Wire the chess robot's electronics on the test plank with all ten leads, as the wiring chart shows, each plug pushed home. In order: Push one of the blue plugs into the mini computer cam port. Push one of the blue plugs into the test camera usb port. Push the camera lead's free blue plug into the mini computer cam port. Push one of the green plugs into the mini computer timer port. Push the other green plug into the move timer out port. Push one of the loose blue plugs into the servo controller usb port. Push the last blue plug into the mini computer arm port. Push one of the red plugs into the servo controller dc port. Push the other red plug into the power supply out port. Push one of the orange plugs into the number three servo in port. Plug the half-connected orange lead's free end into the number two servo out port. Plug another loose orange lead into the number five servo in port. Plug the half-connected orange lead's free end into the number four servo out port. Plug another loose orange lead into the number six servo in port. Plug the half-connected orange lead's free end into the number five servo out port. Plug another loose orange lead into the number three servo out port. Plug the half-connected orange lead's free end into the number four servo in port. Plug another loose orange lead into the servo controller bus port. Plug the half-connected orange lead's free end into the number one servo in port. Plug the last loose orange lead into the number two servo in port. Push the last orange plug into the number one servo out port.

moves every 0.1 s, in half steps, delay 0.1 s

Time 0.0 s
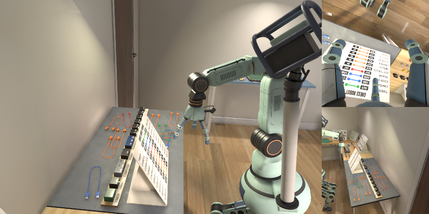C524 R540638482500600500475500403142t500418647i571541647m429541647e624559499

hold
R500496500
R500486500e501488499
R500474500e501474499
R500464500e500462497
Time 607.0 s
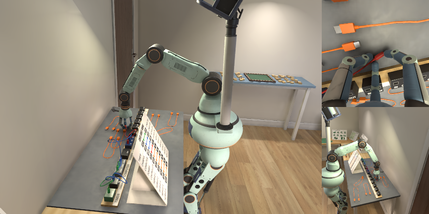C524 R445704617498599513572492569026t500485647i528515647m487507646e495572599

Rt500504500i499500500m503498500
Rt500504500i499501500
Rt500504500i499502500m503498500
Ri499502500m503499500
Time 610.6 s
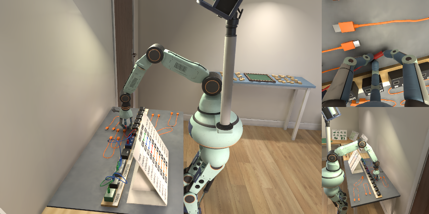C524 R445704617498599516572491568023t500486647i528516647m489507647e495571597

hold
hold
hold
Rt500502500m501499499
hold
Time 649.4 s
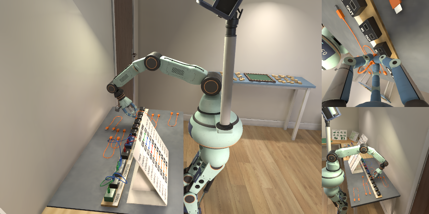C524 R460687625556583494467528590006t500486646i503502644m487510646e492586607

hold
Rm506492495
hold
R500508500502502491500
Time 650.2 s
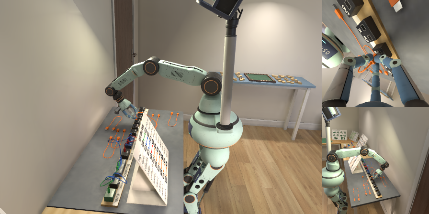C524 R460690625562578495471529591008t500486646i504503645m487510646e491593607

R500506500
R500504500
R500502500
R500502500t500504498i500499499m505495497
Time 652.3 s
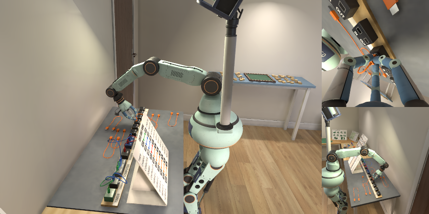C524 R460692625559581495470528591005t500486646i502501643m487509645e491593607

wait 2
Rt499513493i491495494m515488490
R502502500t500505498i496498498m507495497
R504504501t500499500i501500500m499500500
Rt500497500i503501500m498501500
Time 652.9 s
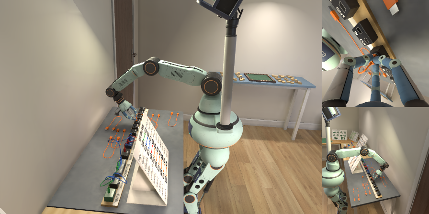C524 R459692625559581495470528591006t500486646i501501643m486510646e491593607

R504504499t500496500i505503501m496502500
Rt500494500i513508502m494503500
R500500500i513507503m494502501
Rt500498500i510506502m498500500
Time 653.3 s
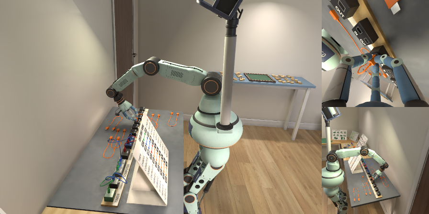C524 R460693625559580495470528591019t500480646i509506644m482512646e491593607

Ri506503502m502498501
R500494500501500504500
R502488500501500512500
R504480501502500524500
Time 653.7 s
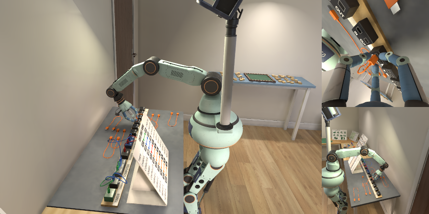C524 R460692625557582495469527591025t500479646i517510646m482511647e492589607

R506476501503498538500
R510476500503498549500
R514480499502498555500
R512484499503498557500
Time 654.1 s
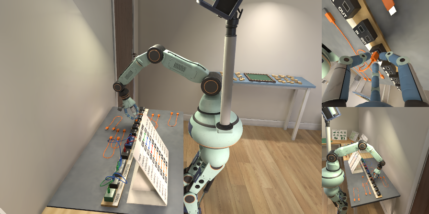C524 R461688625531595498462515591024t500479646i517510647m483510647e501564607

R512490499502498553500
R509494502502500534500
R502496501501500514500
R498500500
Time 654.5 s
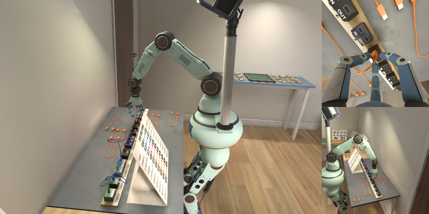C524 R462686625500600500459500591024t500479646i517510647m483510647e509553607

hold
hold
hold
Rt500505500i496498500m505497500
R500500502
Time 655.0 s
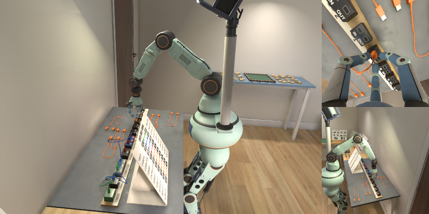C524 R462686625499600500458500591024t500479646i517510647m483510647e509553607

Rt500505500i496497500m505497499
Rt500505500i496497500m504497499
R502502500t500501500i498499499m502498499
R502506500t500504498i494497497m507496497
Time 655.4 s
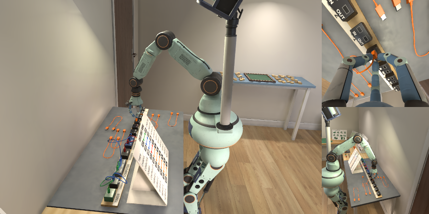C524 R462686626499600500458500591012t500486646i512507647m488507646e509553607

R500510500t500501499i498499499m501499499
R498510500t500505498i494497497m505497497
R500510500t500508497i491495495m508495495
R500512500t500509496i489494494m510494494
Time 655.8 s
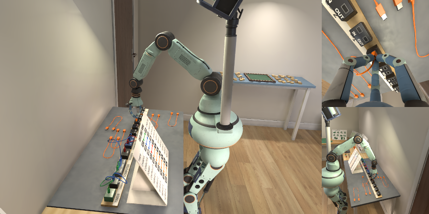C524 R462688626499600500458500591004t500489645i508504644m492505644e508554607

R500514500
R500518500i493496496
R500520500
hold
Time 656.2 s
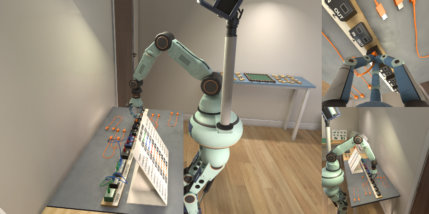C524 R462690626499600499459500591001t500489645i505503643m494505643e507556607

hold
R500502502t500507497i494496496m507495496
R499492502t500501499i501500499m500499499
R500484500t500492501i510506503m491504502
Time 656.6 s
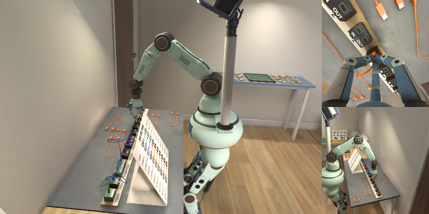C524 R462690626499600499459500591001t500489645i506503643m493505644e507555607

R500476500t500488501i514508503m487506503
R500468500m487507503
R500462500i507504502m493504502
R500452500i503502501
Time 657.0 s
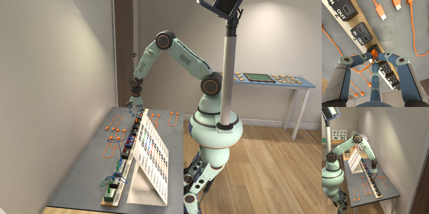C524 R462684626499600500458500591027t500478646i518510646m481511646e511551606

R500444500
R500446500
R500456502
R499474502
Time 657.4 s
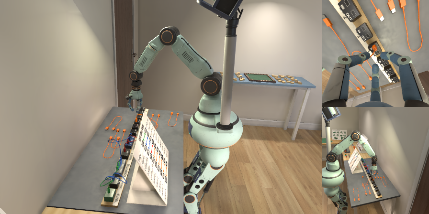C524 R463673626499600500458500591030t500477646i519511647m480511647e516544604

hold
hold
hold
R506478492498494500500i499499499m502499499
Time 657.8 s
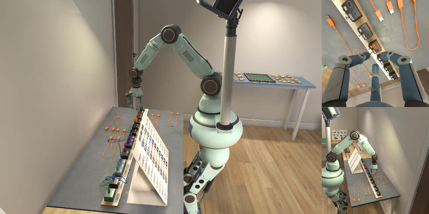C524 R462670626499600500458500591030t500477646i520511647m480511647e516544604

R512460483494488501500t500501500i499500500m501500500
R527482465485472506500i500500501
R542520451477458507500i501500500
R542534451476454510500
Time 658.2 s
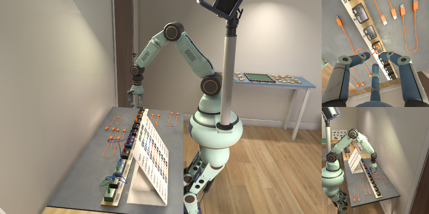C524 R467667620497600492445505583028t500478646i519511647m481511647e521539603

R537532457475454514500
R534528461475454516500
R531528464475456518500
R531528464474456520500
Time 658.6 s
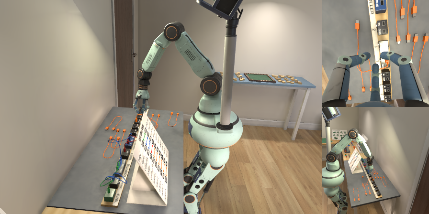C524 R474674610493596472419510558028t500478646i520511646m481511647e520541607

R531526464474456522500
R532528462475456526500
R534530459474456531500
R537532455475456533500
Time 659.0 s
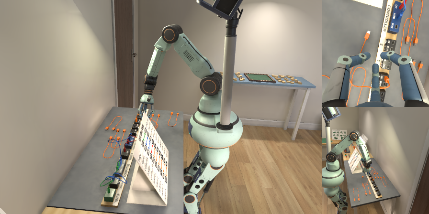C524 R481680601488587453404502528028t500478646i520511646m481511647e517547613

R539534454476456536500
R542542449478458538500
R542550449480464537500
R529556465485476526500
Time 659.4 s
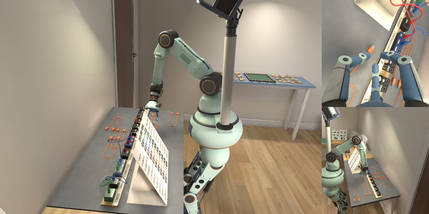C524 R489688590484574435402478499028t500478646i520511646m481511647e511559621

R513554485493488512500
R503534497499496504500
hold
hold
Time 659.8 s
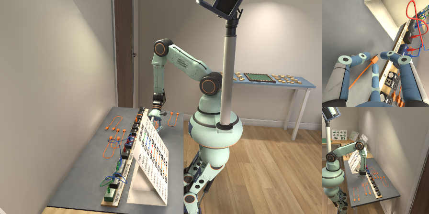C524 R492697587483569430405469492028t500478646i520511646m481511647e507567624

R500500500500500500500
R498502499
R482508492
R466516487500502500500
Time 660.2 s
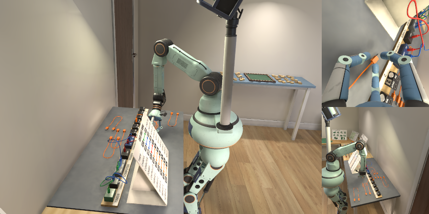C524 R491697587483569430405469492028t500478646i520511646m481511647e506568623

R471522490
R485524495500502500500
R493524497
R498520499
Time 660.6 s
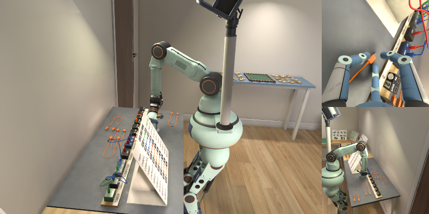C524 R486702585482569430405469493028t500478646i520511646m481511647e503573622

R500512500
hold
Rm498500500
hold
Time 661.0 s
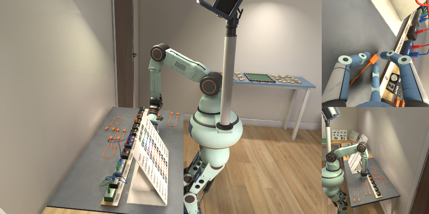C524 R486704585482569430405469493028t500478646i520511646m482512646e502575622

Rt500504500i496498500m503496500
R500502500m503497500
R500504500t500504500
R500504500t500504500i496498500m504497500
Rt500504500i496498500
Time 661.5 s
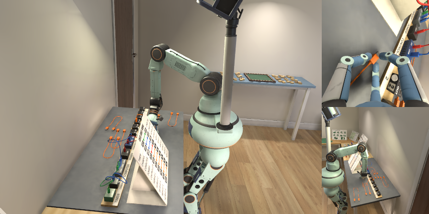C524 R486704585482569430405469493019t500483646i516509646m486509646e502575622

Rt500499500i496498500m499500500
R500502500i496498500
Ri496498500
Ri496498500
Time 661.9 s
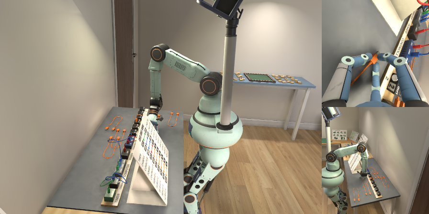C524 R486704585482569430405469493015t500483646i511506646m486510646e502575622

Ri496498500
Ri496498500m498499501
Ri496498500
Ri496497500
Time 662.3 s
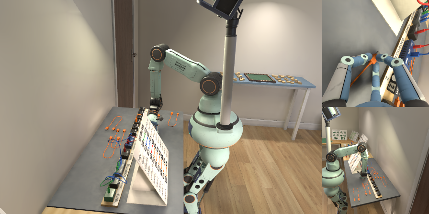C524 R486704585482569430405469493012t500482646i507504647m486510646e502575622

Rt500502499i497498498m501497499
Rt500505498i494497496m505495497
hold
Ri494497496m506496497
R500498500t500505498i493496496m507495497
R498472500501502496500t500506498i493496495m507495496
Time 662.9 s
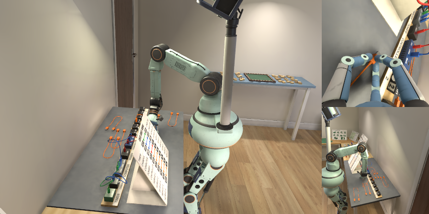C524 R486704585482569430405469493009t500484646i504503645m487509646e502575622

R494446501504504489500t500505498i496497497m505495497
R484444504506512474500t500503498i501500500m504496497
R475456506509518461500t500504498m505495497
R467468510514520454500t500505498i500500501m506495497
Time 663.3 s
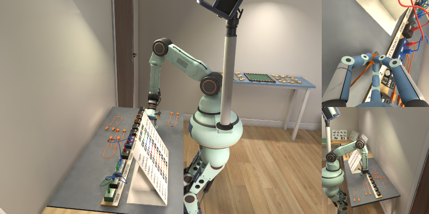C524 R483693586489575434401486500007t500484645i503501644m488509645e506563616

R465478510516522453500i498500499m506494496
R465482510520524452500t500506497i497499499m507494496
R467482508522524454500m507493496
R469482507525526455500t500505498i499500500m506494497
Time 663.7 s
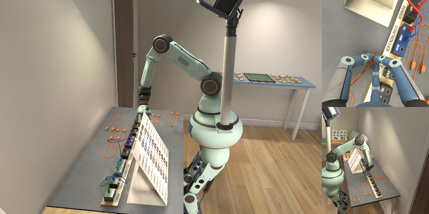C524 R476689588507583445404520517007t500484645i503502644m488509645e505558608

R469484507527528455500t500504499i501501501m504495498
R467484508531528456500m504494497
R467484508535530455500t500505498m505494496
R464482506541532456500t500504498m504494497
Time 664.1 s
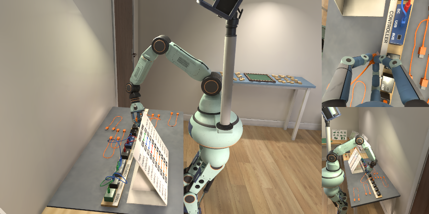C524 R470685590527588461421543544008t500484646i503502645m488509646e502560601

R464482506544532459500
R463480509545532463500t500505497i499499499
R461482509545532465500t500506497m506493496
R455490510548532468500t500507497i498499499
